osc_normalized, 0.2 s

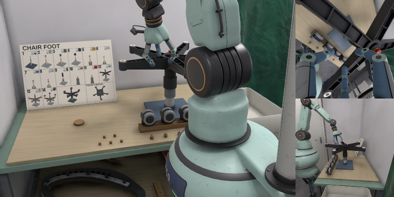R 0 -433 287, -23 -27 -94, -90 -32 31, 60, tips 0 -38 146, 33 19 146, -33 19 147. Base. Camera 294 576 581, -21 -89 -40, -97 24 -2

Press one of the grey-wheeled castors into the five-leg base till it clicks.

[0.094, 0.188, -0.189, -0.017, 0.060, -0.095, 0.15, 0.000, 0.000, 0.000, 0.000, 0.000, 0.000, 0.000, 0.000, 0.000, 0.000, 0.000, 0.000]
